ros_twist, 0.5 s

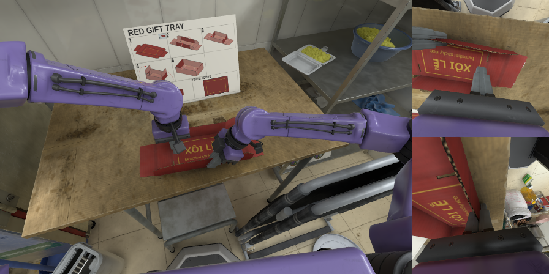R 414 -59 22, -5 50 -87, -100 -10 0, 5. L 451 51 73, 0 0 -100, -10 100 0, 0. Base. Head -6 54. Camera 122 -8 574, 58 -6 -81, -11 -99 0

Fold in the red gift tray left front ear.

right_twist: {linear: {x: 0.000, y: 0.000, z: 0.000}, angular: {x: 0.00, y: 0.00, z: 0.00}}
right_gripper: {position: 0.000}
left_twist: {linear: {x: -0.152, y: 0.039, z: -0.065}, angular: {x: 0.00, y: 0.00, z: 0.00}}
left_gripper: {position: 0.000}
cmd_vel: {linear: {x: 0.000, y: 0.000}, angular: {z: 0.000}}
head: {pan: 0.00, tilt: 0.00}
